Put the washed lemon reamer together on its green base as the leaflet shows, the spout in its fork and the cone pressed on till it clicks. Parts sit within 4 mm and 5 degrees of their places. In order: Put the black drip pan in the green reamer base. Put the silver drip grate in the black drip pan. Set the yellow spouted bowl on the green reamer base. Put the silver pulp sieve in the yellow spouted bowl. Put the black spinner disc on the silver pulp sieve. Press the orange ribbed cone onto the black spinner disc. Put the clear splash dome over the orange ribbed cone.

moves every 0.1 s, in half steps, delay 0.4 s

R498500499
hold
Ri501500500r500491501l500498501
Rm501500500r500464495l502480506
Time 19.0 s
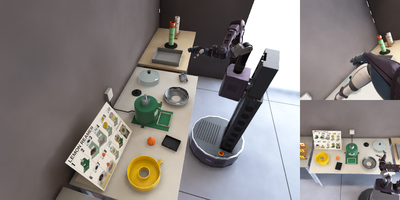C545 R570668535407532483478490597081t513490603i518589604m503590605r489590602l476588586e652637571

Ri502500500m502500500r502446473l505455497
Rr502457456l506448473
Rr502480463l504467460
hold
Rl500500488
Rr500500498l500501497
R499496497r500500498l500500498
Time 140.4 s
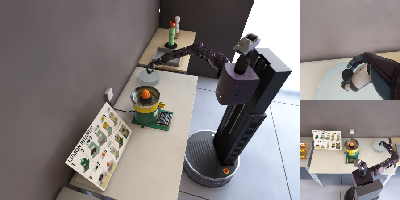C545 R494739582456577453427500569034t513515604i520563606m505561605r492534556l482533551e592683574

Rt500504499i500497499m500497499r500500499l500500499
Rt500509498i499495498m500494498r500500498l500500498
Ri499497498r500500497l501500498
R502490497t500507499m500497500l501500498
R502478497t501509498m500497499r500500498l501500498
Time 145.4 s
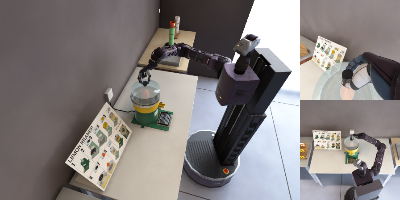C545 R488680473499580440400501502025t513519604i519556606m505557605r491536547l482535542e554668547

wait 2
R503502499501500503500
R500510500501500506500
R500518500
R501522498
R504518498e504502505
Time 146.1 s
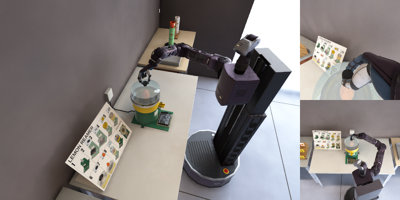C545 R488680473499580440400501502025t513519604i519556606m505557605r491536547l482535542e554668547

R504512498
R503506499
hold
hold
hold
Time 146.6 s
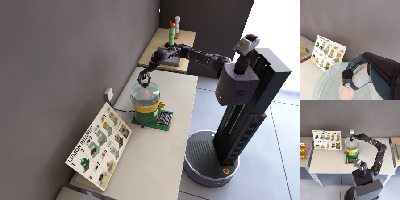C545 R487685473498581441400499502025t513519604i519556606m505557605r491536547l482535542e555670548

Rt501507499i500497500m500496499
Rt500501500i500499500m500499500
Rt500498500i500502500m500502500
Rt500496500i500504500m500504500
Rt500491499i500512499m500510499r500500501l500500501
Rt500492500r500499504l500498504
R502500497t500496500i500507500m500506500r500499503l500499503
Rr500499505l501498505
R502490497t500501500r500500503
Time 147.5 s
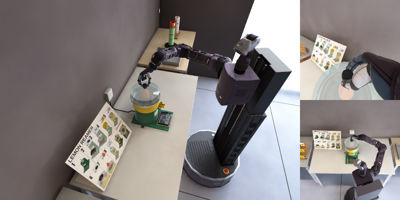C545 R487686474497581441400499503031t513516605i520559606m505561606r491536547l482535542e555670548

R504470498i500499500m500499500r500501503l501499503
R512452507r500500502
R526440526l500500501
R545442549l500500501
R561452572r500499501
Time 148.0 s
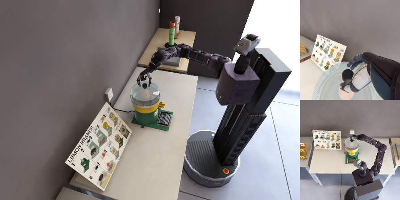C545 R487685473498581441400499502045t513511604i520568606m505568605r491535553l482533548e555669548

R570468580
R572474581
R562478567
R548484551
R530490531
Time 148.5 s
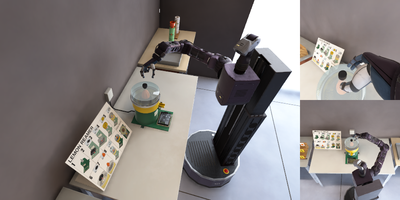C545 R497672484497580441400498503044t513511604i520568606m505567605r492534555l482532550e564665558

R513496513
hold
hold
hold
hold
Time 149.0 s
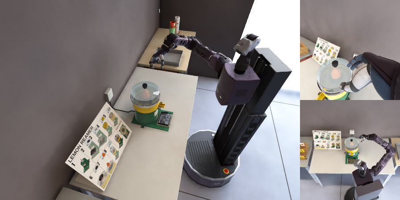C545 R509668498497581441400498503044t513511604i520568606m505567605r492534555l482532550e575665567

hold
hold
hold
hold
hold
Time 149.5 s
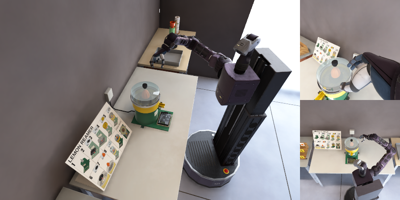C545 R508668498497581441400499503044t513511604i520568606m505567605r492534555l482532550e575665567

hold
hold
hold
hold
hold
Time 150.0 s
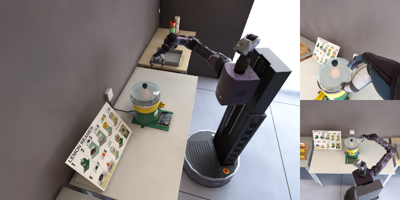C545 R508668498497581441400499503044t513511604i520568606m505567605r492534555l482532550e575665567

done
